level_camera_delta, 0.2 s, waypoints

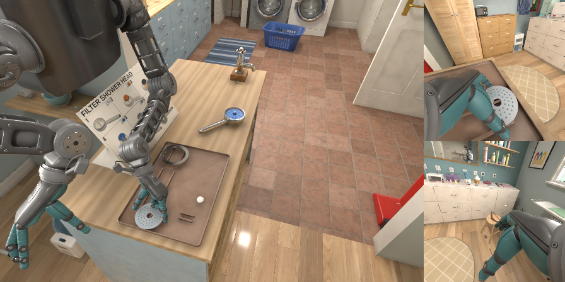R -321 517 231, 21 92 -35, -79 -5 -61, 96, tips 15 -12 123, 21 106 124, 4 106 125, -13 107 122. L -205 764 446, -24 88 -40, -93 -9 36, 72, tips 15 12 123, 15 -106 123, 6 -43 74, -10 -40 66. Base. Camera 784, 0 69 72, 100 0 0

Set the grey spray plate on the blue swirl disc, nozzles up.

R500500500 L495499501500499500501t500500500i500500500m500499500r500500500 B500500500
